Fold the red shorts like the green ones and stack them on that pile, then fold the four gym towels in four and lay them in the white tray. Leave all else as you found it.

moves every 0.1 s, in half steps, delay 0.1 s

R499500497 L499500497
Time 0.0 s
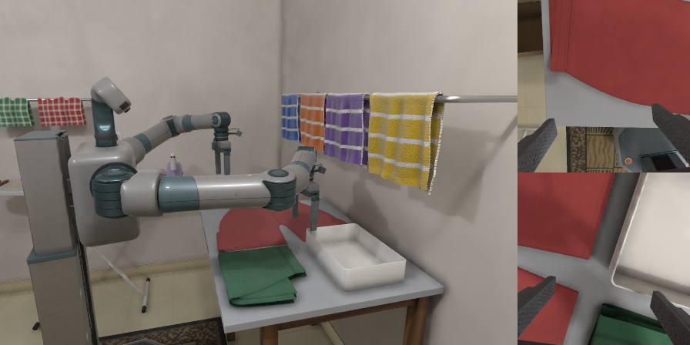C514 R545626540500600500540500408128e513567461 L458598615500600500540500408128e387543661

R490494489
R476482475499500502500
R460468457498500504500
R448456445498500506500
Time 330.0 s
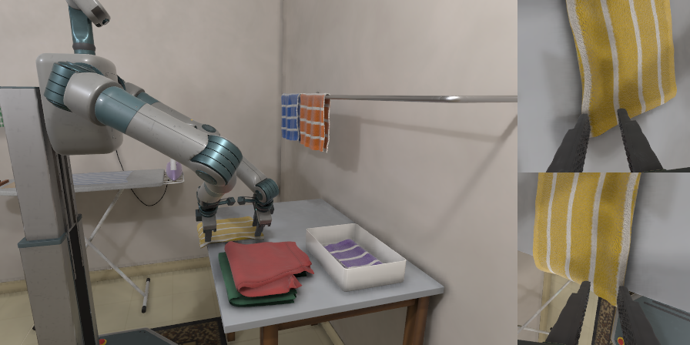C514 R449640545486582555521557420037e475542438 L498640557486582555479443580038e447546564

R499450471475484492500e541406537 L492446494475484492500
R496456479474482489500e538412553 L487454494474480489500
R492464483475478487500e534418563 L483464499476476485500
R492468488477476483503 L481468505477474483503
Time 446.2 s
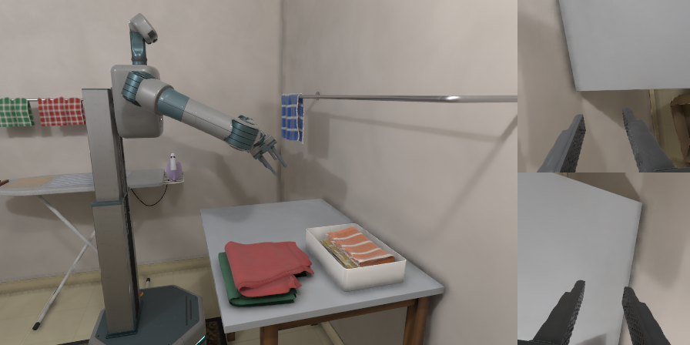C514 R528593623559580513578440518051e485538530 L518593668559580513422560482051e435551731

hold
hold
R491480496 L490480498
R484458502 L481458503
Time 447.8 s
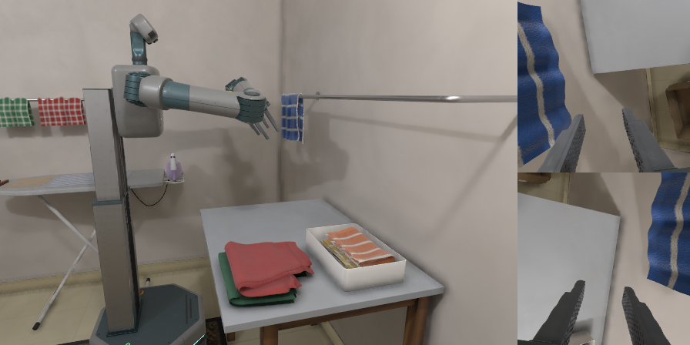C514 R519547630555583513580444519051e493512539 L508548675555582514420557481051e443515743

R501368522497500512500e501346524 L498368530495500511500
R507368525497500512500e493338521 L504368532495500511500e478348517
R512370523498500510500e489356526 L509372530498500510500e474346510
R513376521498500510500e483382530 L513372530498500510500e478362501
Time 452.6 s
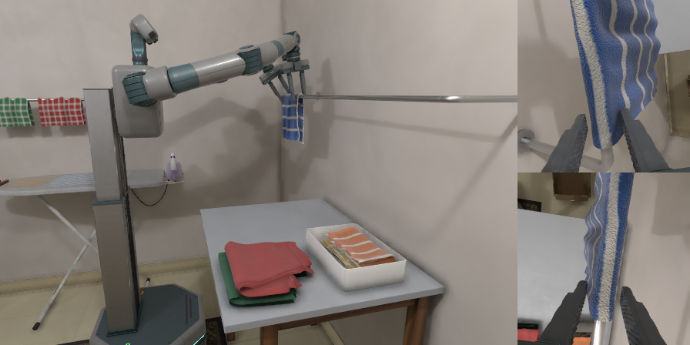C514 R551509645517598504596482523045e490471577 L539508693554583514420556480045e443473741

hold
R496500498500500500497 L499500497500500500497
hold
R495502496500500500497 L497500497500500500497
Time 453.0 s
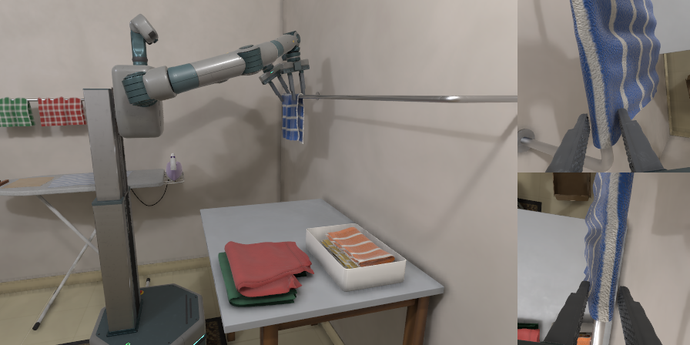C514 R551509645517598504596483523039e490471578 L539508693554583514420556480039e443473741

hold
R495502496500500500497 L497500497500500500497
hold
R496500498500500500497 L498500499500500500497
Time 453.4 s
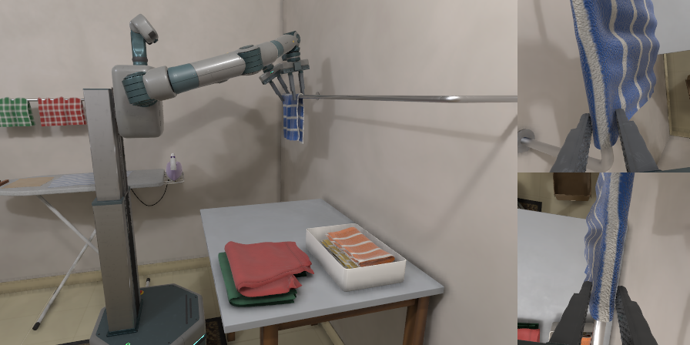C514 R550509645517598504596483523033e490471578 L539508693554583514419556480033e443473741

hold
R497500497500500500497 L496500498500500500497
hold
R497502497501500498497 L497502497500500500497
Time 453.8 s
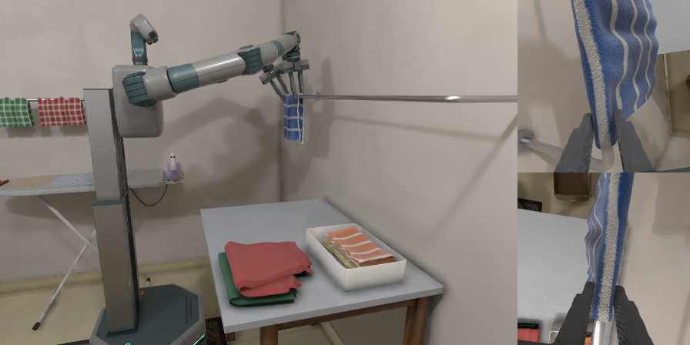C514 R551509645517599504596483523027e490471578 L540508693554583514419556480027e443473741

hold
R494502498500500500497 L495502496500500500497
hold
R494502498500500500497 L494502498500500500497
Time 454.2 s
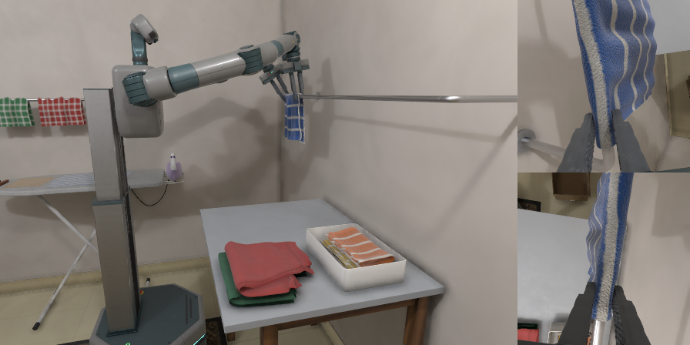C514 R551509645517598504596482523023e490471577 L540508693554583514420556480023e443473741

hold
hold
hold
hold
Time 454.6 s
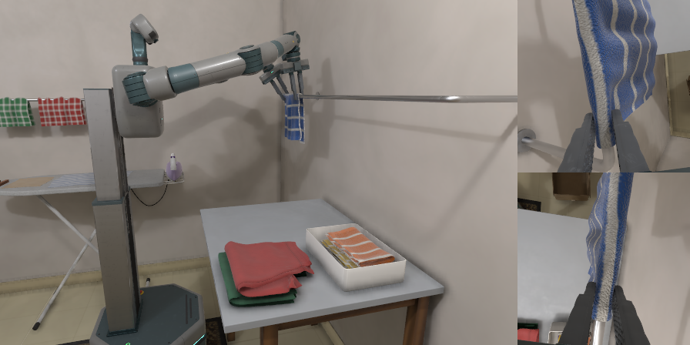C514 R551509645517598504596482523022e490471577 L540508693554583514420556480023e443473741

hold
R495500496
R495498496 L494500498
R494494498 L493496497
R494490498 L491494496
R493488497 L489490495
R493486497 L489490495
R493488495 L489490495
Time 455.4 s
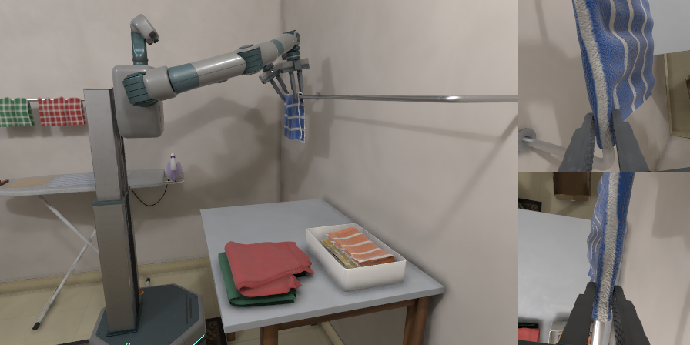C514 R550507645517598504596482523022e490470578 L539507693554583514420556480022e442473741

R493488495e493484512 L489490495
R493490495 L489488495
R493488495 L489488495
R493488497 L489488495
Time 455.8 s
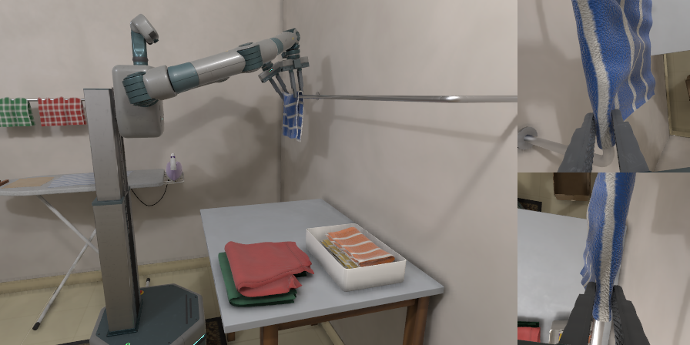C514 R550506645517598504596482523022e490468578 L538506693554583514420556480022e442472741

R493488497 L489490495
R493490497500500500497 L489490495
R494490498 L489490495500500500497
R494492498 L491492496
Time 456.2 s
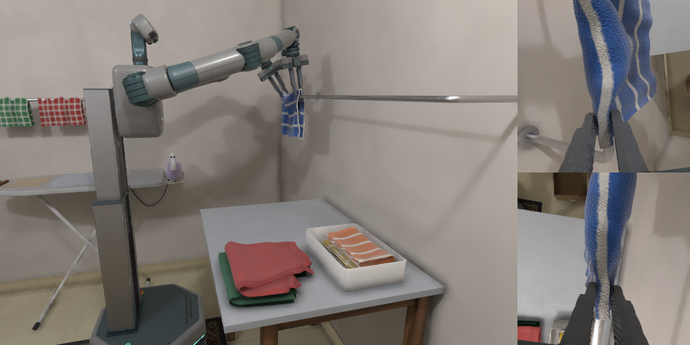C514 R550503645517598504596482523019e489467578 L537504693554583514420556480021e442471741

R495492496500500500497 L491492496500500500497
R495492496 L493492497
R495490496500500500497 L491492496500500500497
R495490496 L491492496
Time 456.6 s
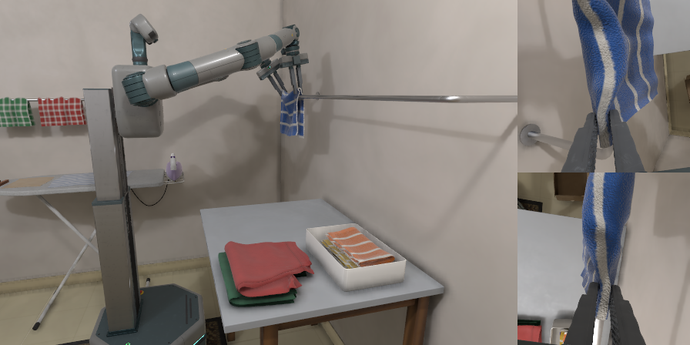C514 R549502645517598504596482523015e489466579 L536502692554583514420556480015e441470741

R495494496500500500497 L493494497500500500497
hold
R494500498 L497500497500500500497
hold
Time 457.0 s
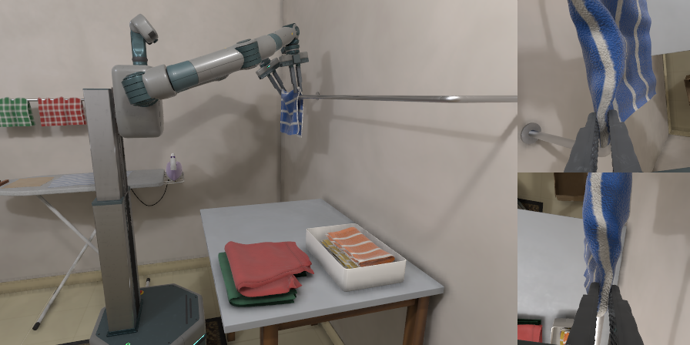C514 R549501645517598504596483523014e488465579 L535501692554583514420556480013e441470741

hold
hold
R497500497500500500494 L497500497500500500495
hold
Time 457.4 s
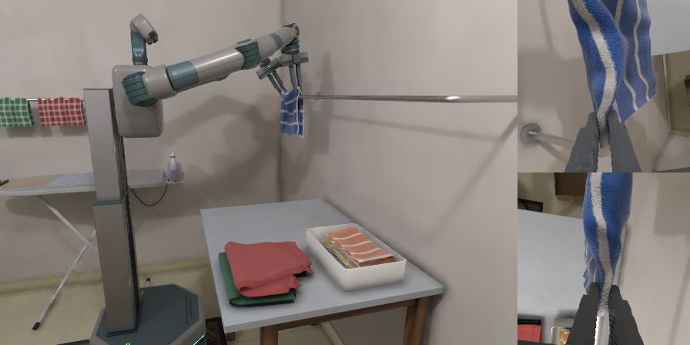C514 R549501645517598504596483523014e488465579 L535502692554583514420556480011e441470741

hold
hold
R495502496500500500495 L496500498500500500495
hold
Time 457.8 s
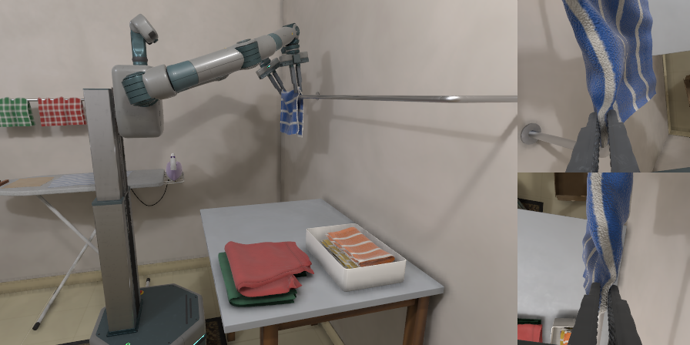C514 R549500645517598503596483523012e488465579 L535501692554583514420556480011e441470741

hold
hold
L497500497500500500496
hold
L499502497500500500497
